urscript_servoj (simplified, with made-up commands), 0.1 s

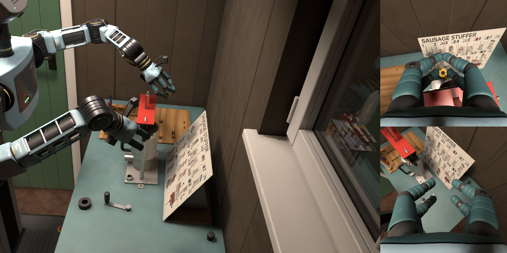R joints 81 74 -55 98 -70 75 -114, 534 -291 1219, 46 54 -71, 76 -64 0, 28, tips 19 -22 131, 19 22 131, -19 22 131, -19 -23 131. L joints 100 36 -88 98 -119 69 -33, 630 91 1170, 71 -13 -69, -17 -98 1, 0, tips 19 4 131, 19 -9 131, -19 -16 131, -19 14 131. Torso joints 751. Base. Camera 571 -1144 1870, 11 82 -57, 99 -4 13
right: servoj([1.4125, 1.2876, -0.9558, 1.7146, -1.2281, 1.3168, -1.9879])
right: rq_move(190)
right: set_thumb([0.019, -0.022, 0.131])
right: set_index([0.019, 0.022, 0.131])
right: set_middle([-0.019, 0.022, 0.131])
right: set_ring([-0.019, -0.023, 0.131])
left: servoj([1.7434, 0.6292, -1.5276, 1.7049, -2.0731, 1.2051, -0.5684])
left: rq_move(255)
left: set_thumb([0.019, 0.004, 0.131])
left: set_index([0.019, -0.009, 0.131])
left: set_middle([-0.019, -0.016, 0.131])
left: set_ring([-0.019, 0.014, 0.131])
set_torso([0.751])
set_base([0.000, 0.000, 0.0000])

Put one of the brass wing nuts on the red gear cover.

right: servoj([1.4125, 1.2884, -0.9557, 1.7155, -1.2279, 1.3160, -1.9881])
right: set_middle([-0.019, 0.023, 0.131])
left: servoj([1.7961, 0.5048, -1.4990, 1.7807, -2.0823, 1.3348, -0.3986])
left: set_thumb([0.019, 0.002, 0.130])
left: set_index([0.019, -0.006, 0.130])
left: set_middle([-0.019, -0.012, 0.130])
left: set_ring([-0.019, 0.009, 0.129])
set_base([0.000, 0.000, 0.0001])
